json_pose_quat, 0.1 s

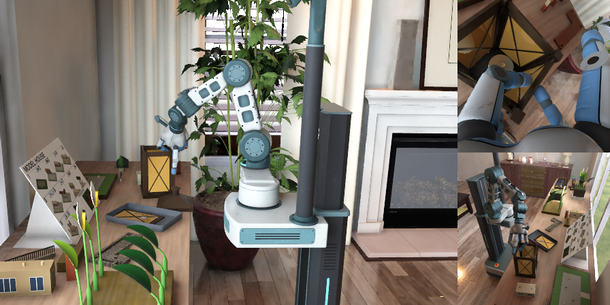R 378 -436 183, 16 -64 -75, -98 -21 -3, 9, tips 0 -16 154, 101 0 155, 0 12 152, -99 0 155. Base. Camera 269 1534 673, -7 -97 -24, -100 6 3
{"arm": {"position": [0.378, -0.436, 0.183], "rotation": [0.210, 0.725, -0.591, 0.285], "gripper": 0.009, "thumb": [0.000, -0.016, 0.154], "index": [0.101, 0.000, 0.155], "middle": [0.000, 0.012, 0.152], "ring": [-0.099, 0.000, 0.155]}, "base": [0.000, 0.000, 0.000]}

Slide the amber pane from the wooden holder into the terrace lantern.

{"arm": {"position": [0.378, -0.437, 0.184], "gripper": 0.028, "thumb": [0.000, -0.024, 0.157], "index": [0.119, 0.000, 0.143], "middle": [0.000, 0.023, 0.157], "ring": [-0.118, 0.000, 0.143]}}
